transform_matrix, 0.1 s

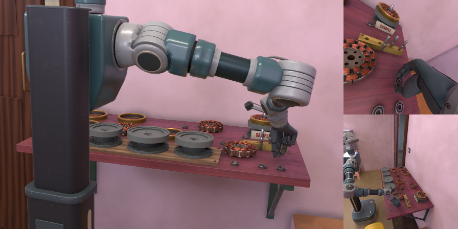R 525 -500 41, 1 0 -100, 90 -43 1, 22, tips 15 28 124, 23 64 126, 6 66 126, -10 40 59, -21 40 54. Base. Camera -814 -447 478, 94 24 -24, 26 -96 4
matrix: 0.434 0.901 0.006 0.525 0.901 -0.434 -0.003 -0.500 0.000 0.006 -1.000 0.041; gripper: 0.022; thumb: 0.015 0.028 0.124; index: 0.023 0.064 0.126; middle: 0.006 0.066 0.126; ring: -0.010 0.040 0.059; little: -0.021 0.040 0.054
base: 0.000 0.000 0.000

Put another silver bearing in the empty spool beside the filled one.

matrix: 0.370 0.929 0.005 0.521 0.929 -0.370 -0.002 -0.449 0.000 0.005 -1.000 0.062; gripper: 0.008; thumb: 0.016 0.041 0.121; index: 0.023 0.059 0.123; middle: 0.006 0.059 0.123; ring: -0.010 0.041 0.057; little: -0.021 0.041 0.053
